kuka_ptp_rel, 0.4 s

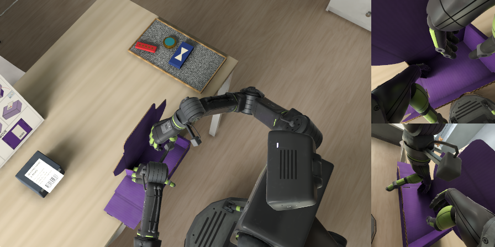R joints 41 30 -39 118 50 -89 13, 438 -78 885, -4 0 -100, 72 69 -3, 21, tips 15 29 125, 21 64 125, 4 65 125, -13 65 121, -28 67 109. L joints 50 23 -61 107 45 -96 68, 416 24 817, -36 -13 -92, -93 4 36, 96, tips 15 26 115, 21 -119 116, 4 -117 118, -17 -122 112, -29 -116 93. Torso joints 373. Base. Camera 159 422 2306, 16 -39 -91, -89 -46 4

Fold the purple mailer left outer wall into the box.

R: PTP_REL {A1 -5.03, A2 0.78, A3 -1.82, A4 -2.38, A5 -3.68, A6 6.32, A7 -2.73}
R: GRIP(20.0)
L: SET_middle({middle_x -0.1, middle_y -1.1, middle_z -1.1})
L: SET_ring({ring_x 0.0, ring_y 1.9, ring_z 1.1})
